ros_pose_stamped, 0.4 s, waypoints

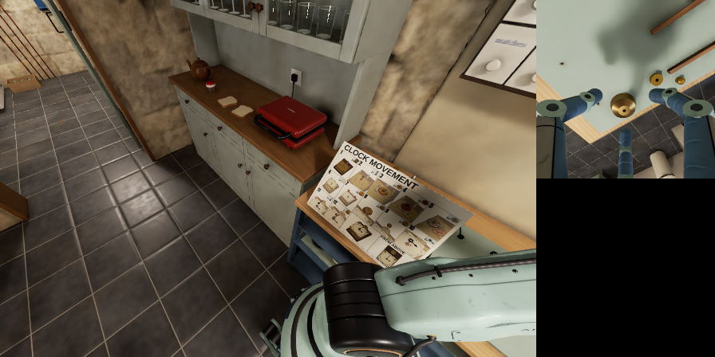R -448 -442 893, -5 -10 -99, -87 -49 9, 70, tips 0 -43 147, 37 21 146, -37 22 146. Base. Camera 32 160 1529, 51 -42 -75, -64 -77 0
pose: {position: {x: -0.4476, y: -0.4420, z: 0.8925}, orientation: {x: 0.863, y: -0.502, z: 0.004, w: 0.056}}
gripper: {position: 0.0696}
thumb: {thumb_x: 0.0000, thumb_y: -0.0427, thumb_z: 0.1467}
index: {index_x: 0.0373, index_y: 0.0213, index_z: 0.1462}
middle: {middle_x: -0.0370, middle_y: 0.0215, middle_z: 0.1462}
base: {forward: 0.0000, left: 0.0000, turn_left: 0.000}

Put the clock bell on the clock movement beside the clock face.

pose: {position: {x: -0.4861, y: -0.4261, z: 0.8683}, orientation: {x: 0.884, y: -0.468, z: 0.000, w: -0.001}}
gripper: {position: 0.0703}
thumb: {thumb_x: 0.0000, thumb_y: -0.0428, thumb_z: 0.1467}
index: {index_x: 0.0372, index_y: 0.0213, index_z: 0.1463}
middle: {middle_x: -0.0373, middle_y: 0.0216, middle_z: 0.1463}
base: {forward: 0.0000, left: 0.0001, turn_left: 0.000}
